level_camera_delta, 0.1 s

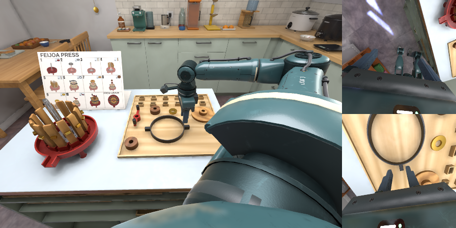R 57 422 466, 0 100 1, -11 -1 99, 36. L -438 169 -9, 0 100 0, 65 0 76, 110. Base. Head -50 41. Camera 511, 0 66 75, 100 0 0

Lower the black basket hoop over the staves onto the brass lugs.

R512520503500504499500 L499500500 E501500
